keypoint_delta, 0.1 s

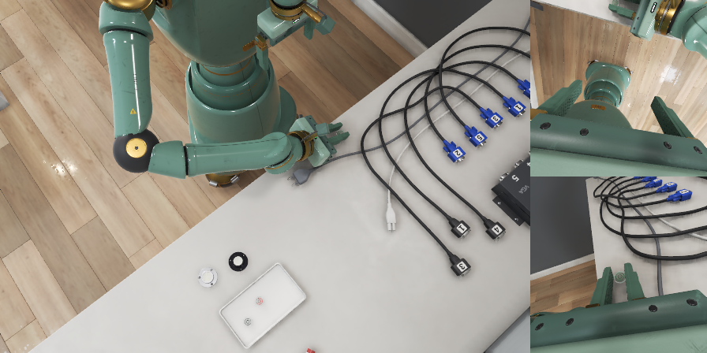R 159 973 480, 76 46 47, 52 1 -86, 19. L 25 770 576, 0 100 0, -78 0 -63, 110. Camera 1844, -2 94 35, 100 3 0

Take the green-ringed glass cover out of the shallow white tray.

R500504501502501495497501503 L500500500
